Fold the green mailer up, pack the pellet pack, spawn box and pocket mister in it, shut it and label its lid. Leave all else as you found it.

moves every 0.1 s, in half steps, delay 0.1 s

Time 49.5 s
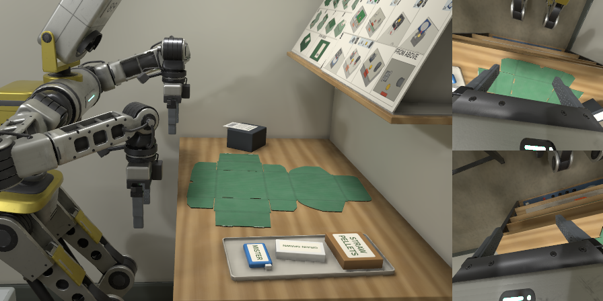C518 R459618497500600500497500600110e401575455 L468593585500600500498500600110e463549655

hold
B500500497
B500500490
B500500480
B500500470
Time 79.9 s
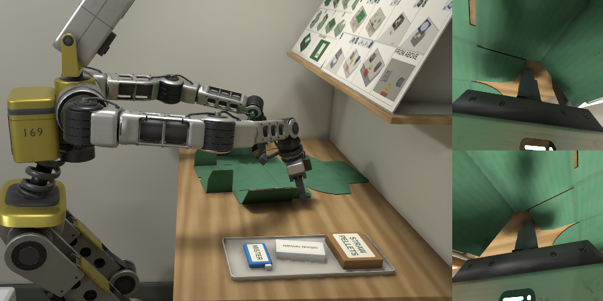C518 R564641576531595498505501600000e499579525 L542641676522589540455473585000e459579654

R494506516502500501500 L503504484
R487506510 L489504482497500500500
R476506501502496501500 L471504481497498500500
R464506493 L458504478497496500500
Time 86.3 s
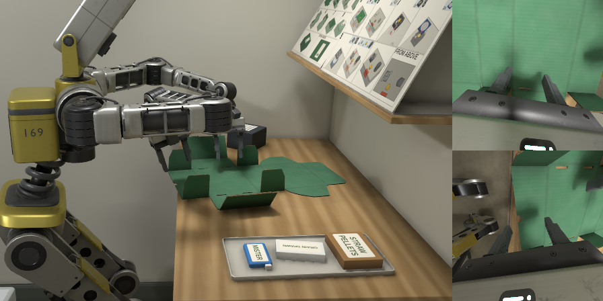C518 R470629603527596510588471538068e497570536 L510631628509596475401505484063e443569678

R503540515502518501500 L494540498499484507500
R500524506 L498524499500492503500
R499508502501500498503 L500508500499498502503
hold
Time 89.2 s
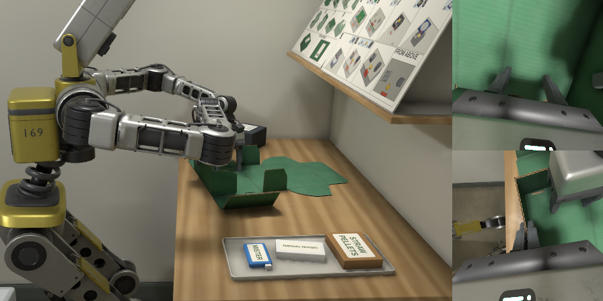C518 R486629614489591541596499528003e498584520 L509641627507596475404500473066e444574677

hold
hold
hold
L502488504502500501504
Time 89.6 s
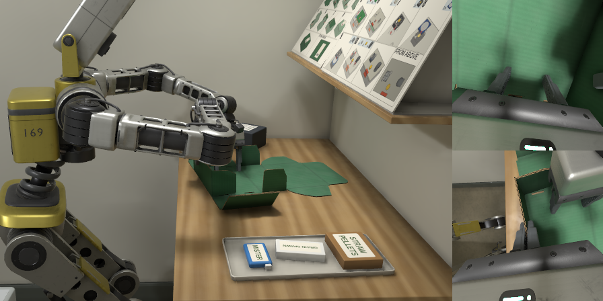C518 R486629614490591541596498527003e498584520 L509641627507597475404500473066e444574677

L508460509506500502519
R496502499 L521428518509498502500
L529418527513498500516
L539432544518500497500
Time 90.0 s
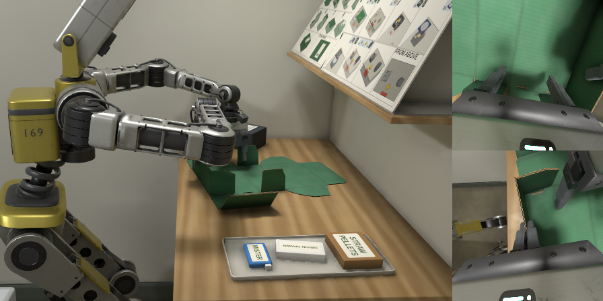C518 R485629614489591541596499528003e498584520 L512630630506598480404500472098e445570676

L546456554524500494508
L545490559526498491500
L537520555524498487500
L525542539519498487500
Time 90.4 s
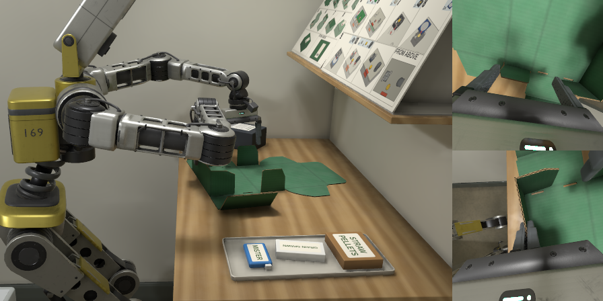C518 R485629614489591541596499528003e498584520 L521623642511599497404510472109e448563671

L515554523512500492500
L505554510505500497500
L499546502e500512500
L497526500
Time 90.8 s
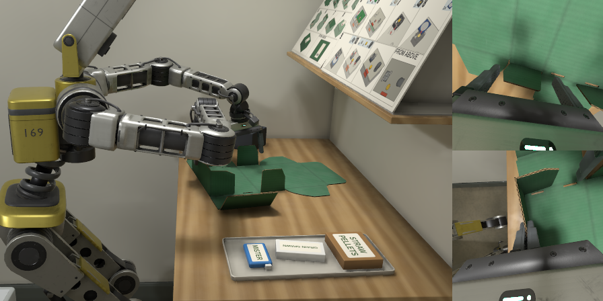C518 R485629614489591541596499528003e498584520 L524634646516599505405517473109e449567671

hold
hold
hold
L493500499
L486500498
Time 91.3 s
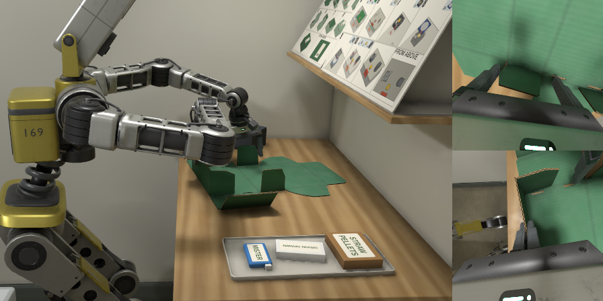C518 R485629614489591541596499528003e498584520 L523636646516599505405517473109e449568671

L481488497499500504500
L477474493497500510500
L474466491495500512500
L469464490497500513500
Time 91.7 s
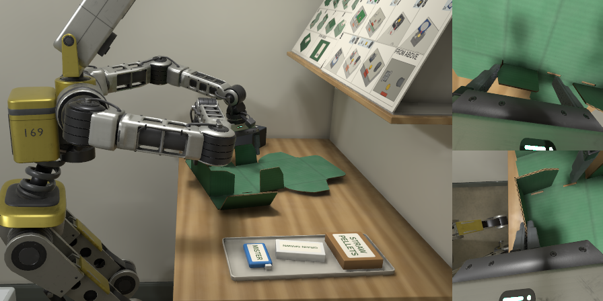C518 R484629614488591540596500529003e498584520 L520634646513599504405514472110e448566672

L464466490497500516500
L458468488496500515500
L455474485496500515500
L452482486497500513490
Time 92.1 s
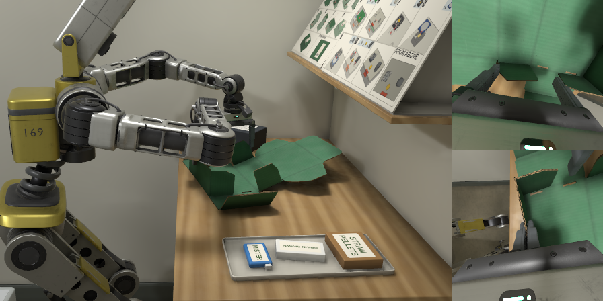C518 R484629614486591540595501530003e498584520 L513625644506600502404506472110e446562674

L448492484
L445500485498500506488
L449510486
L458520488499500507495
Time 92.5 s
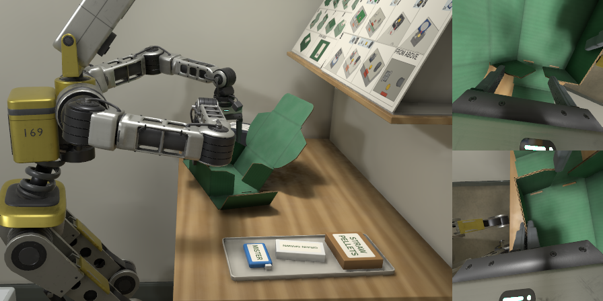C518 R484629614486591540595501530003e498584520 L504620641503600501404503472090e441559678

L472526490
L484530494499500507495
L491530498
L496530502
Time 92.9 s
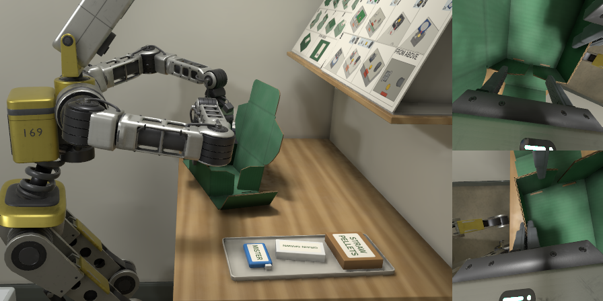C518 R484629614487591540595501530003e498584520 L498621638503600501404503472080e439559680

hold
L499530502
hold
L499530502496502507497
hold
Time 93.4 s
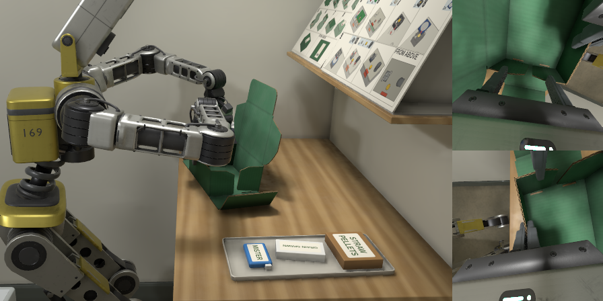C518 R483629614487591540595501530003e498584520 L498622638504600502404504472079e439559680

hold
hold
hold
L496528502
R509502502500504500510 L494528500
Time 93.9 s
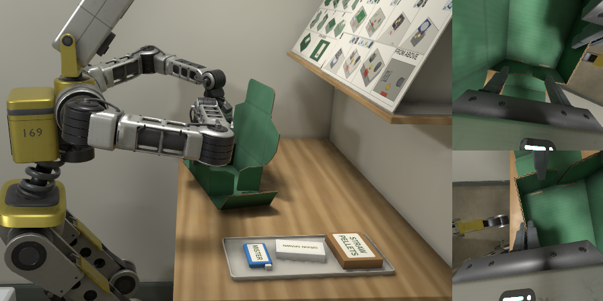C518 R483629614487591540595501530003e498584520 L498622638504600501404504472075e438559680

R509502502500504500504 L493528502498500509500
R506500502 L492528501
R506500502500504497508 L490526499
R507500504501502498521
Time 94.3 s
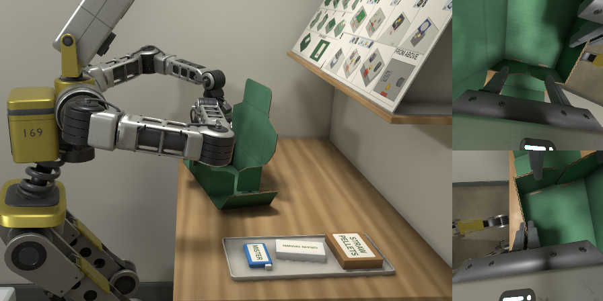C518 R484630614487591540596501529004e498584520 L497622638504600501404504472075e438559681

hold
R501496498 L496526502
R504476483500498500500
R507454464503494500500
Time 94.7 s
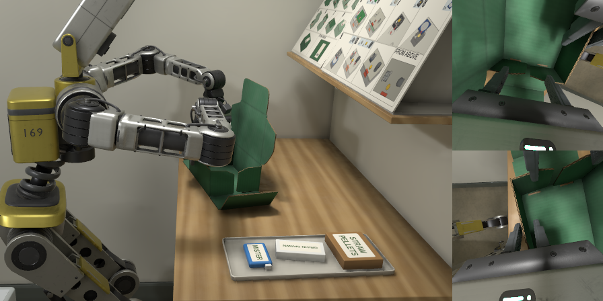C518 R484629614488590541596500528025e498584520 L496622638502600500404502472076e438559681

R511444444501486496500e500466448
R517446428498476490493
R526458417494464482500
R532476407489456475492
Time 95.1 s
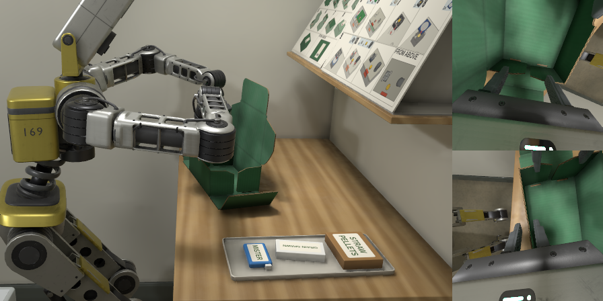C518 R487618602487591540592496538020e498578508 L496622638502600500404502472076e438559681

R535484403486450470500
R537488403487448468497
R548492407492446469500
R558500410495446472500
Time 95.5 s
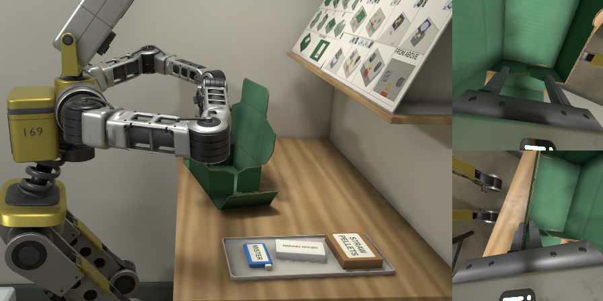C518 R494613581495595530570482569009e495573494 L496622638502600500404502472075e438559681

R567508415501446474500
R574512419506444474491
R577514421508444475500
R576518423511446478500
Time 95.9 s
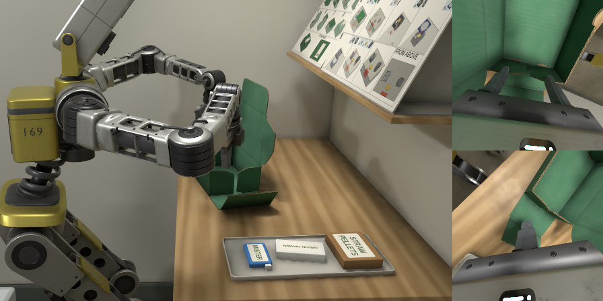C518 R508613561503595531531470590000e486575477 L496622638502600500404502472076e438559681

R572528430521450481500
R567542439529458488500
R552558460539468497500
R536568486547476503500
